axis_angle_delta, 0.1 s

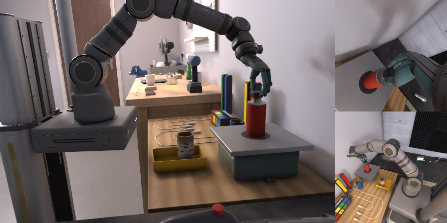R 584 -57 238, 1 0 -100, 27 -96 0, 27, tips 8 21 104, 19 57 105, 4 63 105. Base. Camera 334 -767 365, -4 97 -24, 100 2 -5

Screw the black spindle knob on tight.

position: -0.2 -0.2 0.0; rotation: 0.02 0.09 -1.00 6.0; gripper: 1.2; thumb: 1.0 3.5 -1.6; index: -0.3 -2.0 -0.8; middle: 0.0 -1.5 -0.4
base: 0.0 0.0 0.0
